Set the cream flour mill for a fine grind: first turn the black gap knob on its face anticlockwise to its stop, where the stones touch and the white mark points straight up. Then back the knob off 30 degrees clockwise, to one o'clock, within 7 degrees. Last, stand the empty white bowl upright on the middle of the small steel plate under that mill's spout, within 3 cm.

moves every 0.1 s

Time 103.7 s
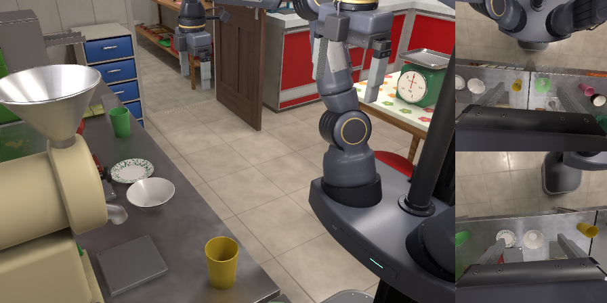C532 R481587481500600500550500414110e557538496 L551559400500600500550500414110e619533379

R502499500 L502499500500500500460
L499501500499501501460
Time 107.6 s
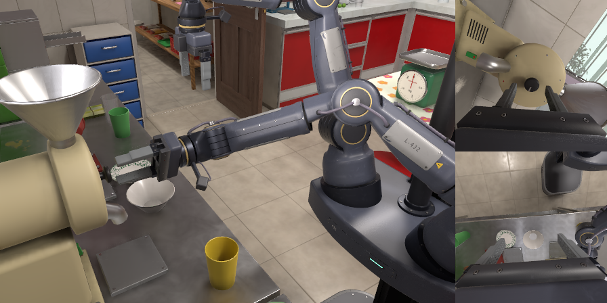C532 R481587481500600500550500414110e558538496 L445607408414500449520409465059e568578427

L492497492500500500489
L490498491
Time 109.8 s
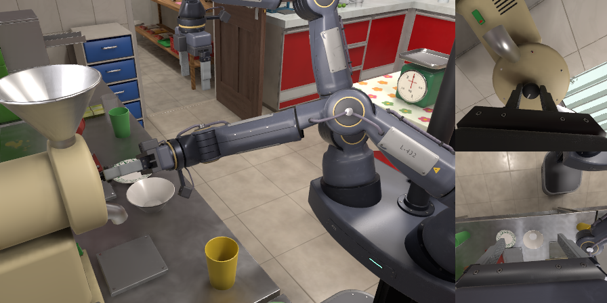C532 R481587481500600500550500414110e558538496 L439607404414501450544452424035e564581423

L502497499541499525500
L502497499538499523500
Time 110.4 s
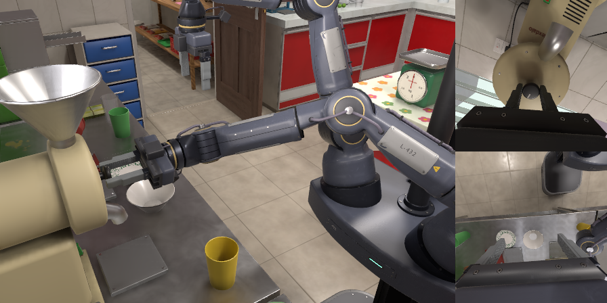C532 R481587481500600500550500414110e558538496 L439607404413500450547534419035e565582424

L503497498507499505500
L503497498503499503500
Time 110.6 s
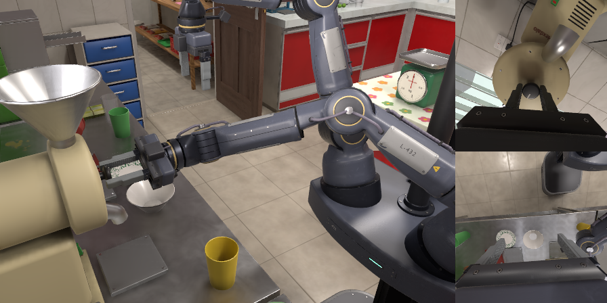C532 R481587481500600500550500414110e558538496 L439607404413500450546540421035e565582424

L503497498502499502500
hold
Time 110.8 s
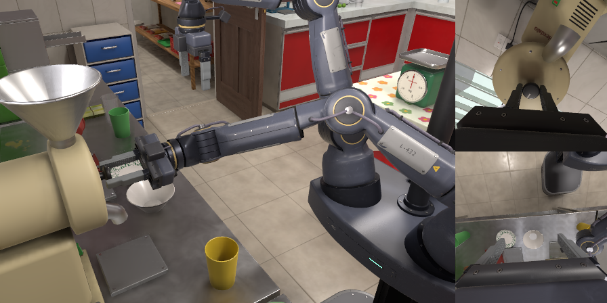C532 R481587481500600500550500414110e558538496 L439606404413500450546541421035e565582425

hold
L502497498496499498500
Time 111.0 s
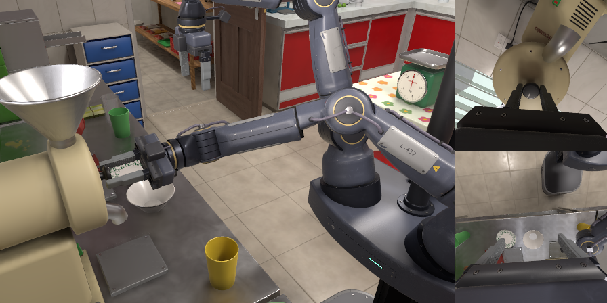C532 R481587481500600500550500414110e558538496 L439606404413500450546541421035e565582425

L502497498490499495500
L502497498483499491500
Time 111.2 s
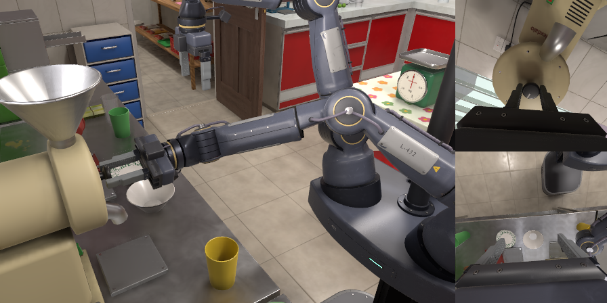C532 R481587481500600500550500414110e558538496 L439606404414500450548531418035e565582424

L502497498478499488500
L502497498478499488500
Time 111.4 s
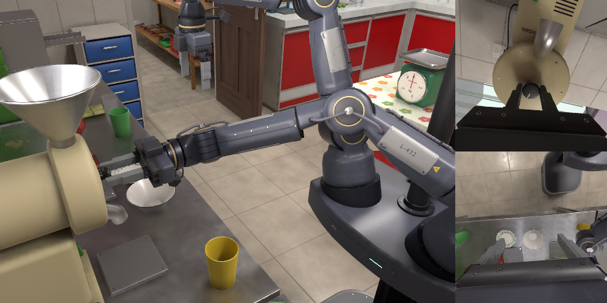C532 R481587481500600500550500414110e558538496 L439606404414500450550512414035e564582424

L502497498480499489500
L502497498485499492500
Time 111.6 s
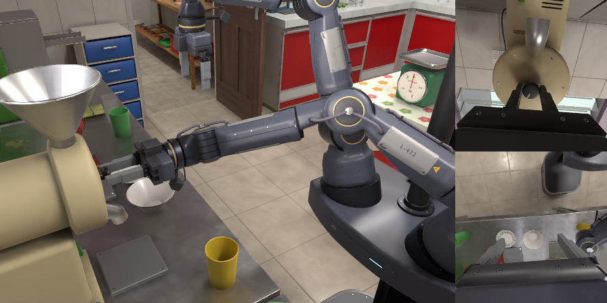C532 R481587481500600500550500414110e558538496 L439606404414500450550497414035e564582424

L502497498490499495500
hold
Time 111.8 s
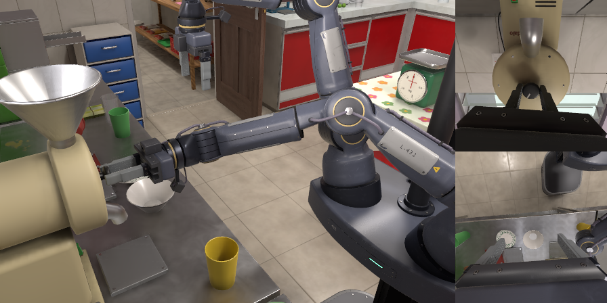C532 R481587481500600500550500414110e558538496 L439606404414501450550490414035e564582424

hold
hold
L502497498500499501515
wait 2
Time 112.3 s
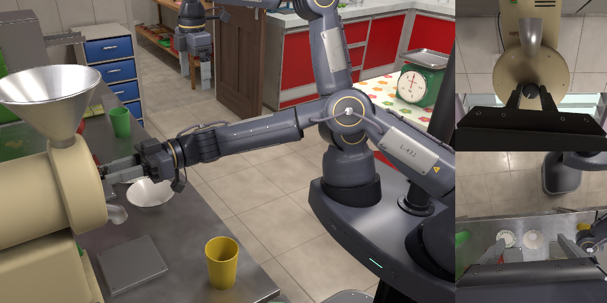C532 R481587481500600500550500414110e558538496 L439606404414501450550491414035e564582424

hold
hold
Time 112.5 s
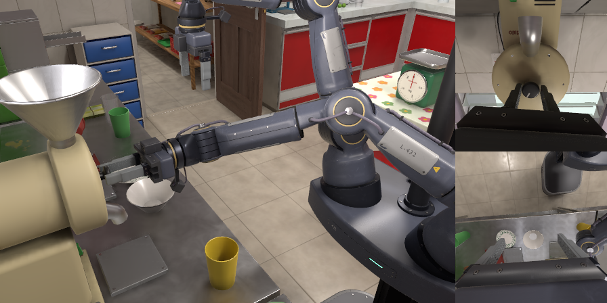C532 R481587481500600500550500414110e558538496 L439605404414500449551491414046e564582424

L502502500
R500502500499501500460 L504502502500500500515
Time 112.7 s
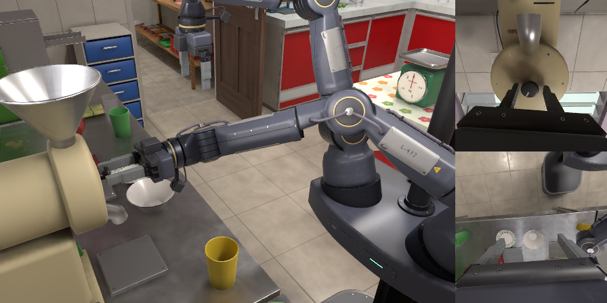C532 R481587481500600500550500414110e558538496 L439606403414500449551491414050e564582424

R498506500498502500460 L507501503
R495514500496504500460 L513499504
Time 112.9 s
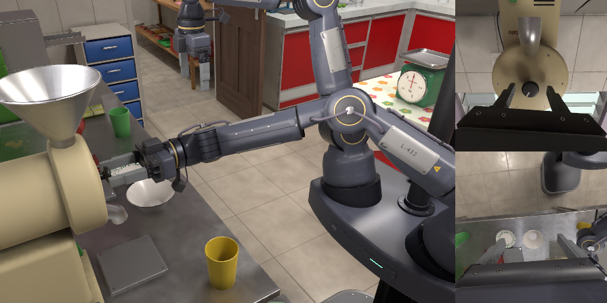C532 R480588481500600498549498413102e557539496 L440606404414500449551491414065e565581425

R491524500494507499460 L520498504
R486534501491511498460 L529495499
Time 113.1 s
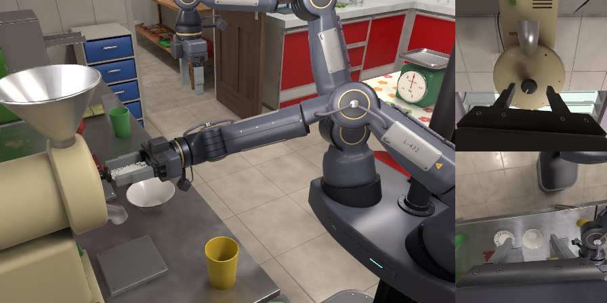C532 R478593481501600494544494411073e555539496 L444606405414500449551491414065e568579427

R482543501488514498472 L536493490
R479550500486515498500 L542490481
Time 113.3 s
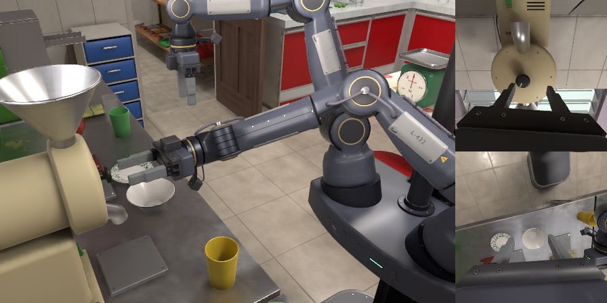C532 R474603481502599485535485407068e551541496 L451605404414500449551491414065e574573430

R478552501485516498500 L545489472
R477553501485516498500 L544489469
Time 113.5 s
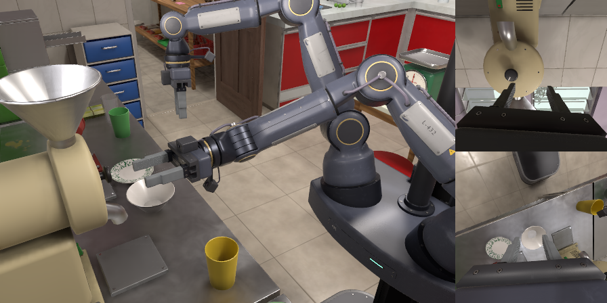C532 R469614481502597474523474406045e545543497 L461602398414500449550491414065e582567433

R476553501485516499500 L540490470
R476552502486516499500 L532491477
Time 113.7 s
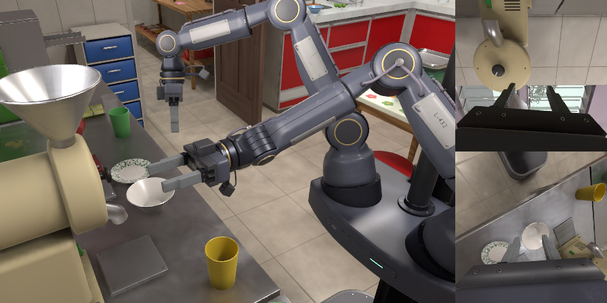C532 R464626482499593463512464408045e539548498 L469600392414500449550491414065e588562433

R477551502486516498500 L522493484
R478546502487515498500 L512496491
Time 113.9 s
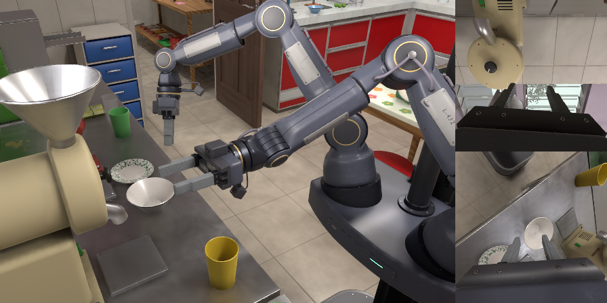C532 R458637482496589454500454411045e532553500 L474599389414500449550491414065e591558432

R482537501489512499500 L505498495
R487527501492509500500
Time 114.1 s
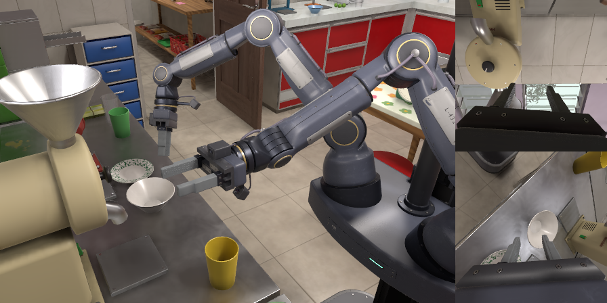C532 R454646483493585447491447416045e527559503 L475599388414500449551491414065e592558431

R492517501495506500500
R496508500497503500500
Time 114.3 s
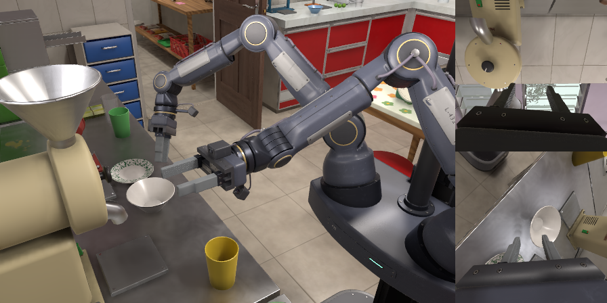C532 R452651483491582444487443419045e524562504 L475598387414500449551491414065e592558431

R499503499
L502500500
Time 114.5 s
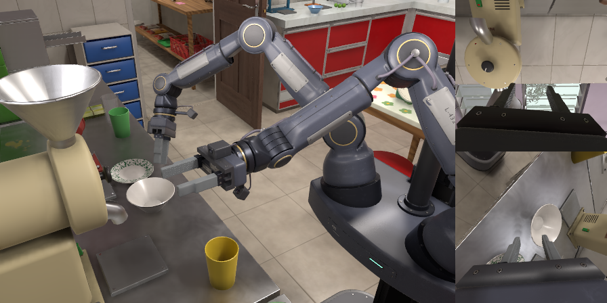C532 R451652483490582443486442420045e524563505 L475598387414500449551491414065e592558431

hold
hold
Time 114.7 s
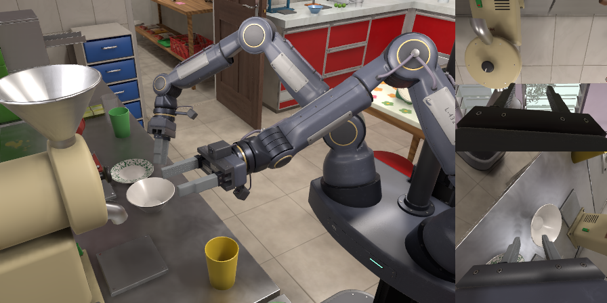C532 R451652483490582443486442419045e524563505 L475599388414500449551491414065e592558431

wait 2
R502498500
R503497499
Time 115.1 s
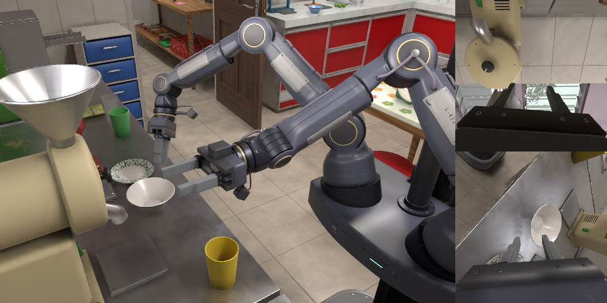C532 R451651483490582443486442419045e524563505 L475599388414500449551491414065e592558431

hold
hold
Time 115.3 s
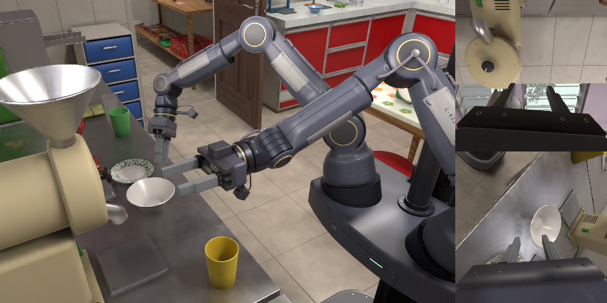C532 R452651483490582443486442419045e524563505 L475599388414500449551491414065e592558431

hold
R501503497
R500509493
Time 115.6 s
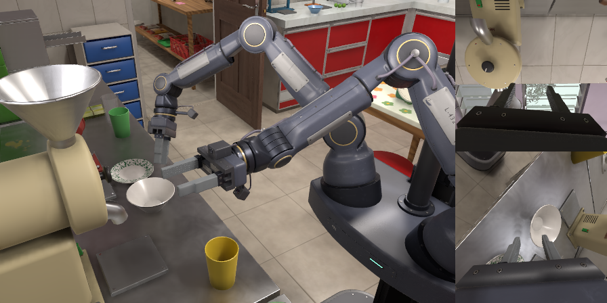C532 R452652482490582443486442419045e524563505 L475599388414500449551491414065e592558431

R499518487
R498524483
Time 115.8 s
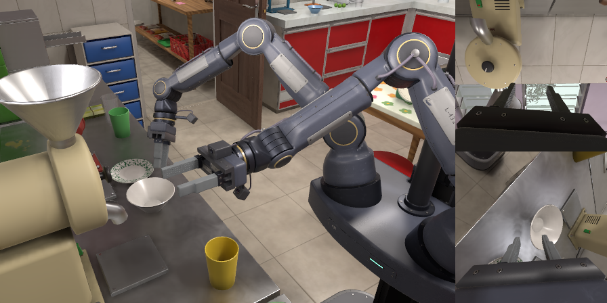C532 R451656480490582443486442419045e522564504 L475599388414500449551491414065e592558431

R498524483
R499520485501501500483
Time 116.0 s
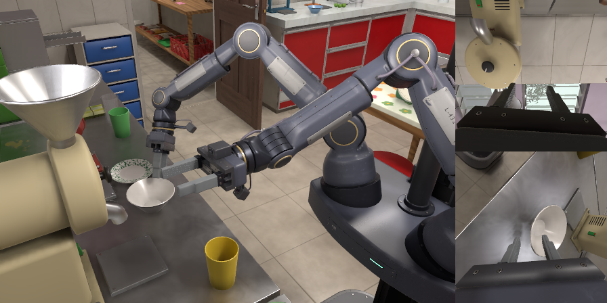C532 R450661476490582443486442419045e520567504 L475599387414500449551491414065e592558431

R500514489
R501507494
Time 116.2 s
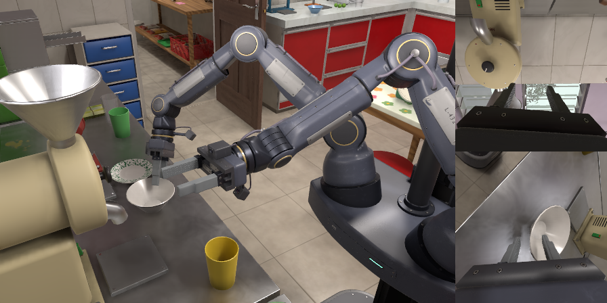C532 R450665473490582444485443419045e518568503 L475599387414500449551491414065e592558431

R501502498
hold
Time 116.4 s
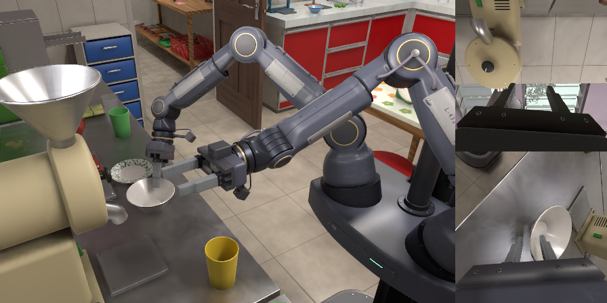C532 R450666473490582444485443419028e518569503 L475599388414500449551491414065e592558431

R501499500500500500472
hold
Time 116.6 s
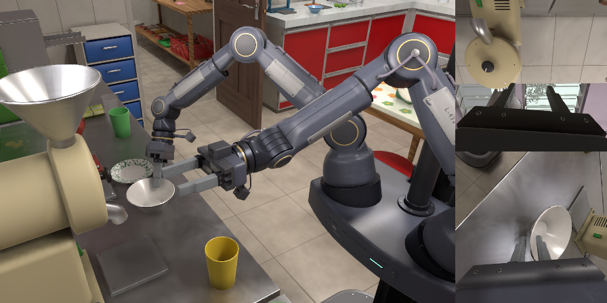C532 R450666473490582444485443419014e518569503 L475599388414500449551491414065e592558431

hold
hold
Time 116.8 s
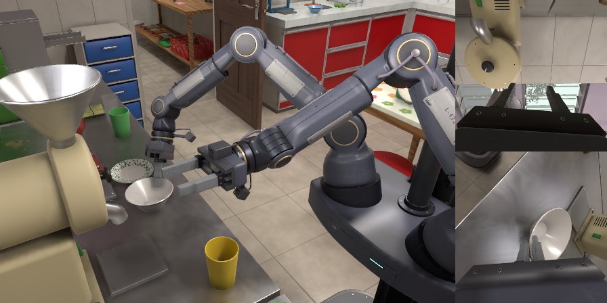C532 R450665473490582444486443419005e518569503 L475599387414500449551491414065e592558431

hold
R502497501
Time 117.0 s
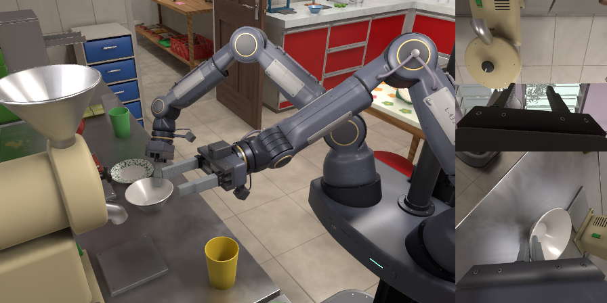C532 R450665473490582443486442420005e518569503 L475599387414500449551491414065e592558431

R502492501501500500500
R501484499
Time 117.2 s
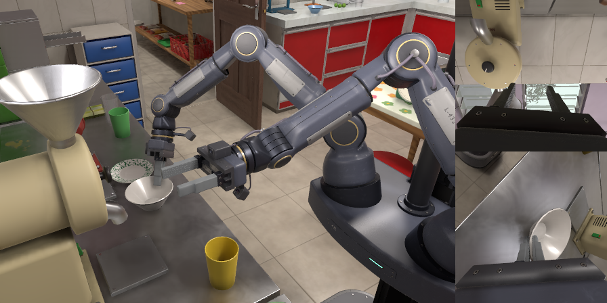C532 R450663473490582444486443419005e518568502 L475599388414500449551491414065e592558431

R501479499
R501482499
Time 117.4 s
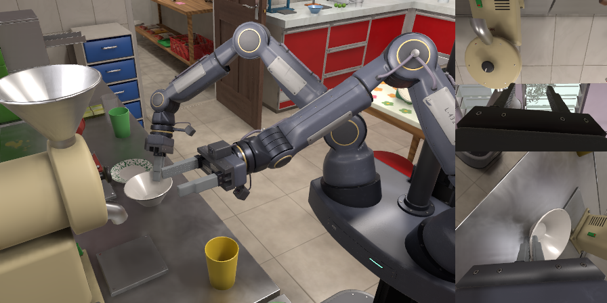C532 R450659473490582444486443419005e520566502 L475599387414500449551491414065e592558431

R501487499
R501493500
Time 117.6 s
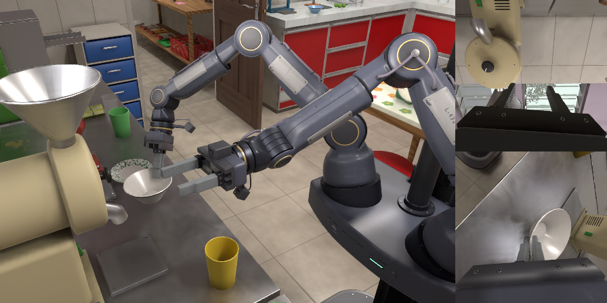C532 R450657473490582444486443419005e521564502 L475599388414500449551491414065e592558431

hold
hold
hold
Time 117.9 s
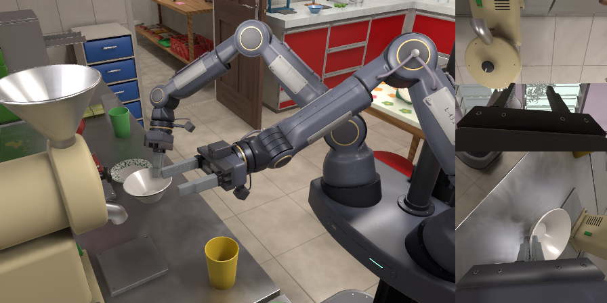C532 R450657473490582444486443419005e521564502 L475599388414500449551491414065e592558431

R501498493
R501498484
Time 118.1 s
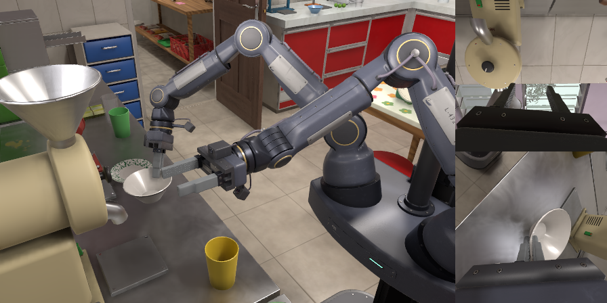C532 R450657472490582444486443419005e521564501 L475599388414500449551491414065e592558431

R500497472500500501500
R499497461500500502500
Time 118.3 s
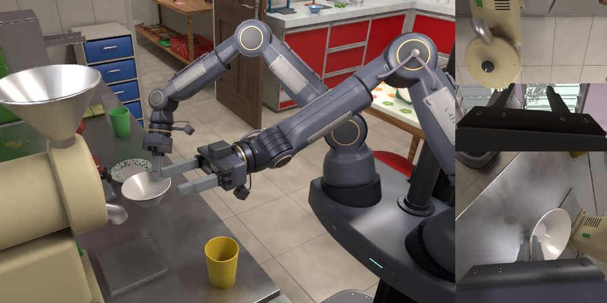C532 R450657466490582444486443419005e520563499 L475599388414500449551491414065e592558431

R498497451500500502500
R497497444500499502500
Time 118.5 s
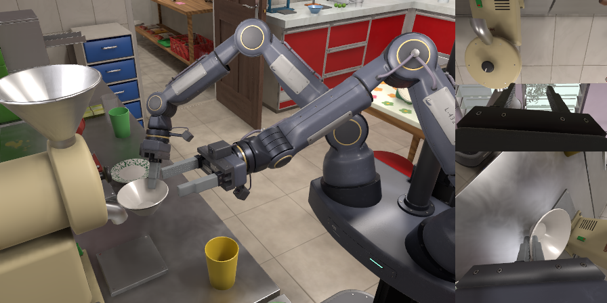C532 R449656456488582444487443419005e520563496 L475599388414500449551491414065e592558431

R497497442500499502500
R498498443500500502500
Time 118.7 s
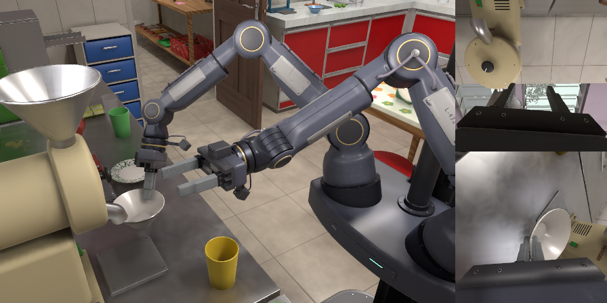C532 R448656444488582445488443418005e518563490 L475599387414500449551491414065e592558431

R498499445500500502500
R498502451500500502500
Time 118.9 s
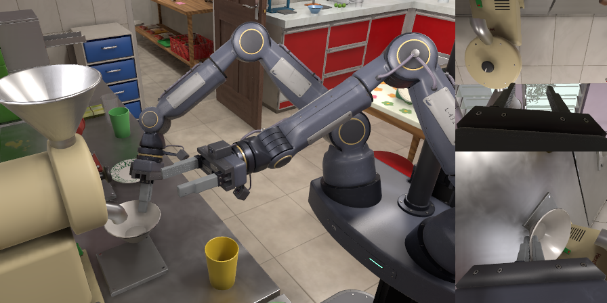C532 R447656431487582445489443418005e516563485 L475599387414500449551491414065e592558432

R499505461
R500508470500500501500
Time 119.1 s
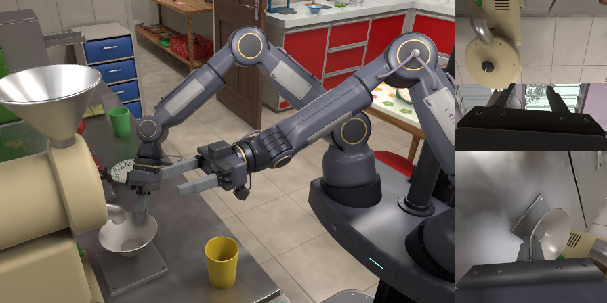C532 R447658422486582445489444418005e514564480 L475599387414500449551491414065e592558432

R500509482
R500508492
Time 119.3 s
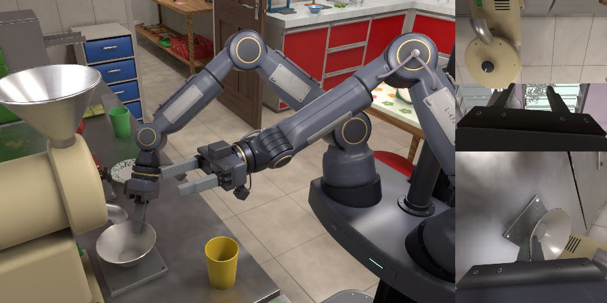C532 R446660418486582445489444418005e513566477 L475599387414500449551491414065e592558432

R501505497
R501502499
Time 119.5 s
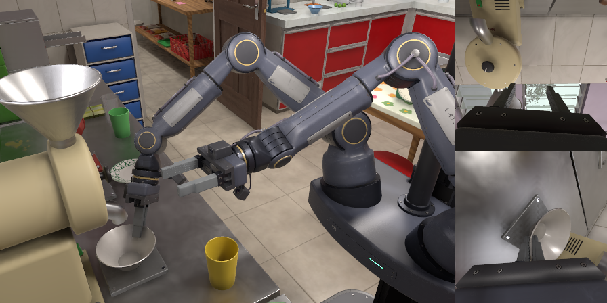C532 R446662417486582445489444418005e512567477 L475599388414500449551491414065e592558432

hold
hold
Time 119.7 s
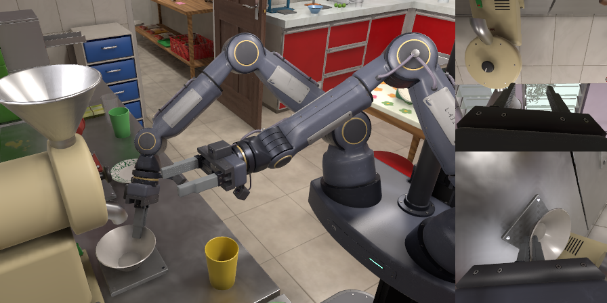C532 R446662417486582445489444418005e512567477 L475599387414500449551491414065e592558432

hold
R501499500500500500523
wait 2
